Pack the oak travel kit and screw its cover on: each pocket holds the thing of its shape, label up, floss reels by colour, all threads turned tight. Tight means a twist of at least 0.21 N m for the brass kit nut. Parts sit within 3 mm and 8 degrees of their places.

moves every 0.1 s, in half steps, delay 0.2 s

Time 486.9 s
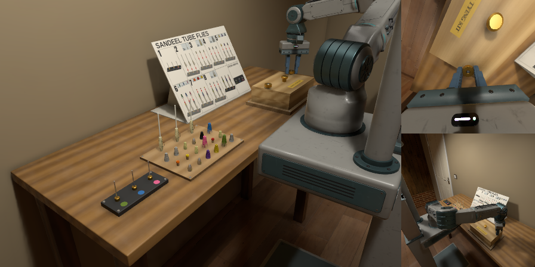C527 R591599579500600500402500520026e644520512

R502496499500628500500
R502496499500628500500
R502496499500626500500
R502496499498626501500
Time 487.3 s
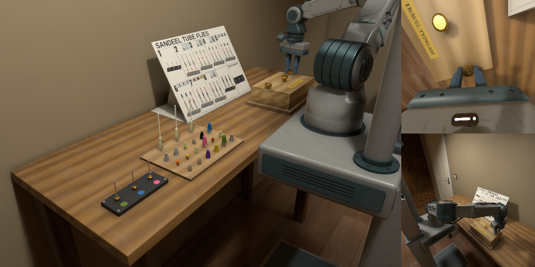C527 R591599579499600500444500583026e642514511

R500496500498626501500
R500494500498626501500e464456497
R502494499498626501500
R502494499498628499500
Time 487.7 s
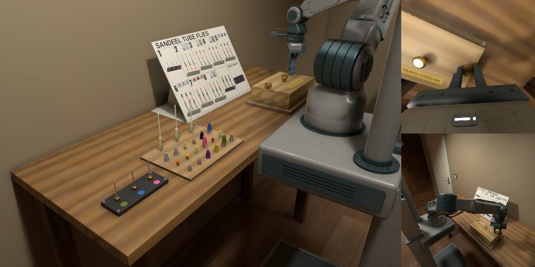C527 R591599579499600500539500592026e635505511

R502494499498614499500
R500494500500588500500
R500494500500556500500
R500492500500526500500
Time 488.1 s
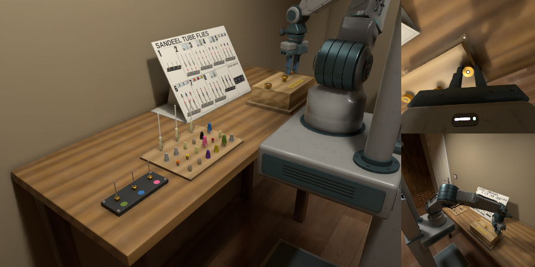C527 R591599579500600500594501534026e628499511

hold
hold
hold
R502494499500498500510
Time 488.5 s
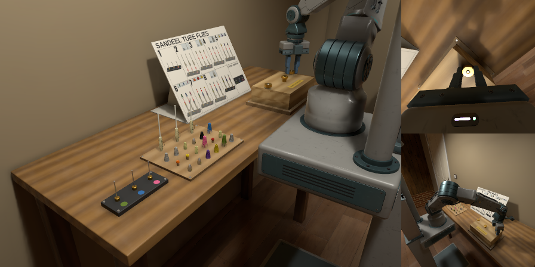C527 R591599579500600500599500517026e627498510

hold
hold
hold
hold
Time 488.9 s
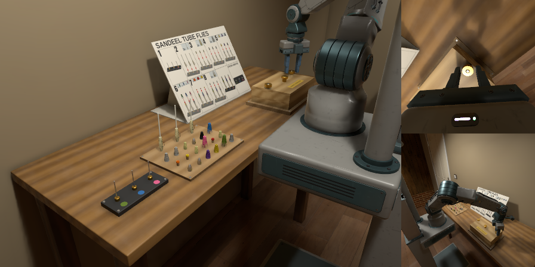C527 R592598579500600500598500517036e627497510

hold
hold
R498506501
R498510501500500500464
R498508501
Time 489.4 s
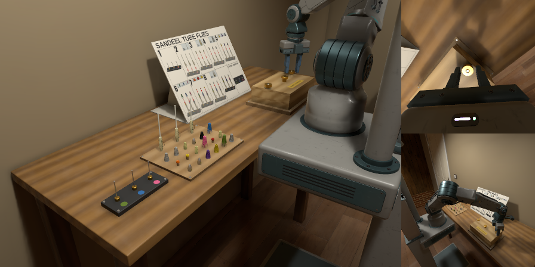C527 R592598579500600500598500517036e627497510

hold
hold
R500502500500508500500
R500502500500544500500e496498499
R500502500501584502500e494496500
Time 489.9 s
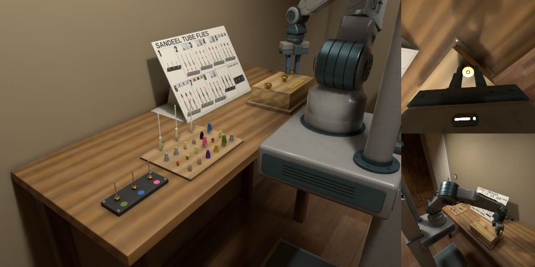C527 R591599579500600500598500517026e627498511

R500502500501606502500e498498499
R498502501499612502500e496498501
R498502501499612502500e498500501
R498502501501612502500e504504501
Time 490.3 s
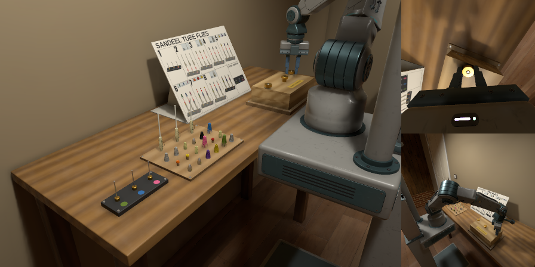C527 R591599579500600500595500470026e626497511

R498502501501610502500e502502499
R498502501501612502500e500500500
R498502501501612502500e504502501
R498502501501612502500
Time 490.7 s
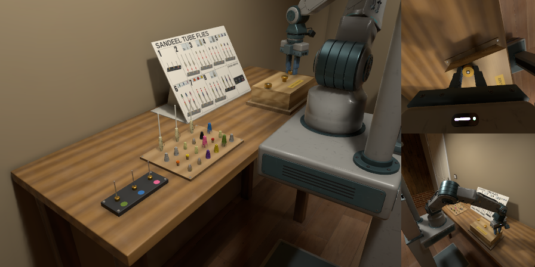C527 R591599579500600500547500412026e626497511

R498502501501612502500
R498502501500608500500
R498502501500590500500
R499502502500568500500
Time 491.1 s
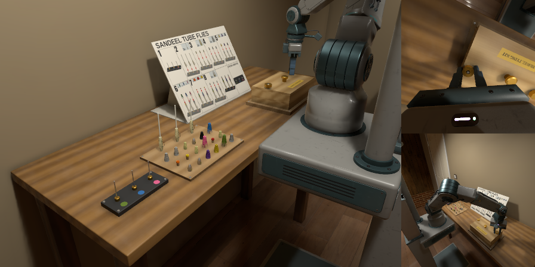C527 R591600579500600500462500408026e622494511

R499502502500538500500
R499502502500516500500
hold
hold
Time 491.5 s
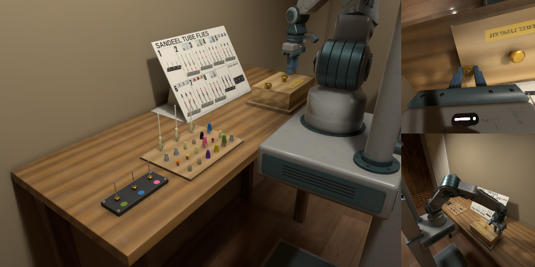C527 R591600579500600500429500430026e619492511

R499502502500498500510
hold
hold
hold
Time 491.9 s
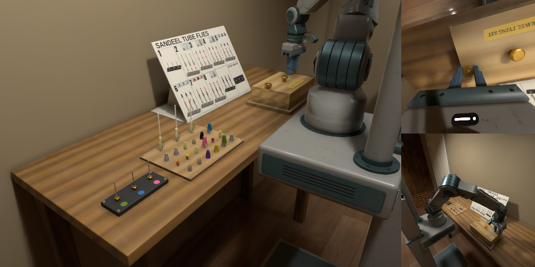C527 R591600579500600500427500431031e619492511

R502498499500492500500
R500500500500456500500
R500500500500414500500
R499500498500392500500
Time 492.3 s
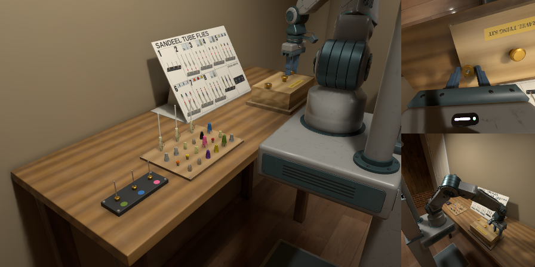C527 R591600579500600500431500428036e620493511

R499500498500388500500
R499500498500386500500
R500500500500386500500
R500500500500388500500
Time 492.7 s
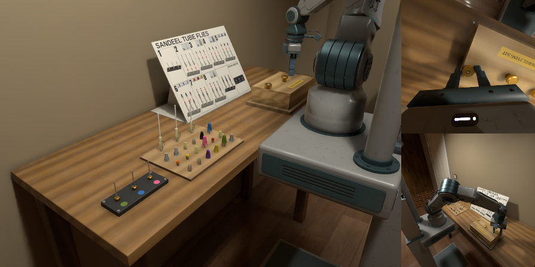C527 R591600579500600500488500401036e626497511

R500500500500388500500
R500500500500386500500
R500500500502386499500
R500500500502388499500
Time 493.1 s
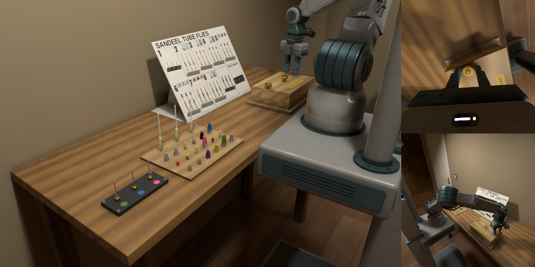C527 R591600579500600500562500422036e633503511

R499500498500388500500
R500500500500386500500
R500502500500386500500
R498500501501388498500
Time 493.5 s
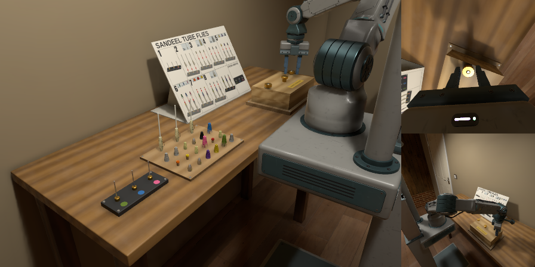C527 R591600579499600500599501490036e639509511

R498500501501388498500
R500500500500386500500e519536503
R502500499500394500500
R500500500500432500500
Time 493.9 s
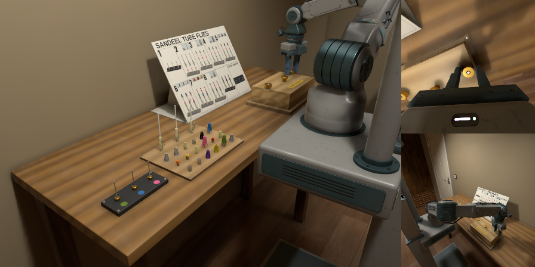C527 R591600579500600500577500564036e642515512

R498500499500472500500
hold
hold
hold
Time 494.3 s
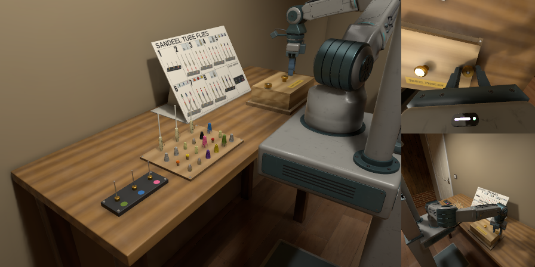C527 R591600579499600500536501593036e645520512

R500498500
R500498500500500500464
hold
hold
hold
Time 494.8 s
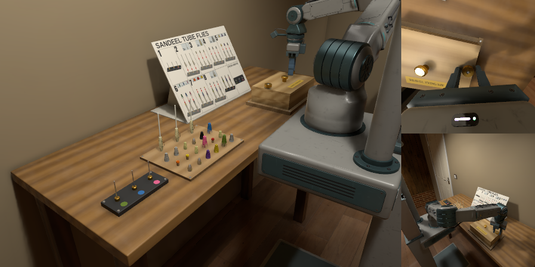C527 R591599579499600499536501593027e645520512

R500498500500506500500
R500500500500544500500
R500500500500584500500
R500500500500606500500
R499500498500610500500
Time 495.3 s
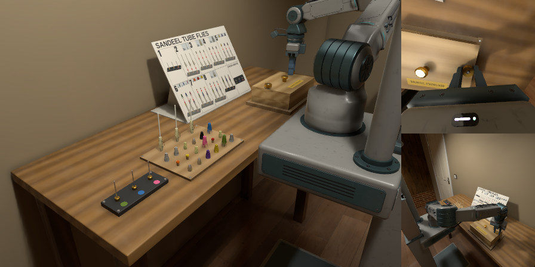C527 R591599579499600500553501585026e644518512

R499500498498612501500e485474498
R499500498498612501500
R499500498498612501500
R499500498498610501500
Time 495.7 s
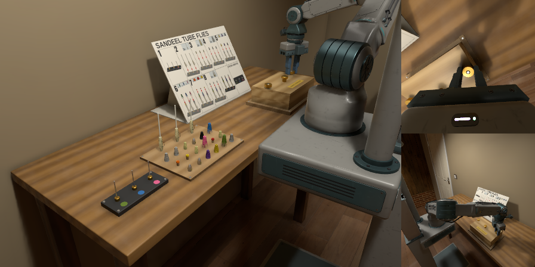C527 R591599579500600500595500533026e641513511

R499500498498610501500
R499498498500612500500
R499498498500612500500
R499498498501612502500
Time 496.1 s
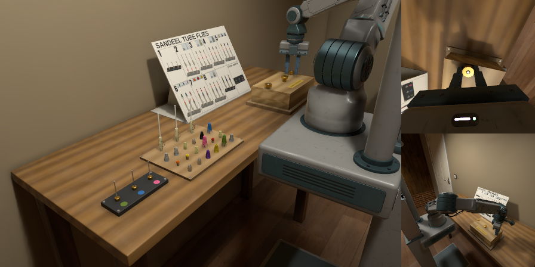C527 R591600579500600500586500448026e635505511

R499498498501612502500
R500498500500614500500
R502500499498614501500
R502500499498610501500
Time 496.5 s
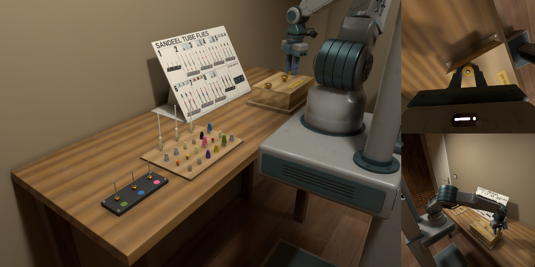C527 R591600579500600500525501403027e628499511

R502498499500594500500
R500498500500570500500
R498498501500540500500
hold
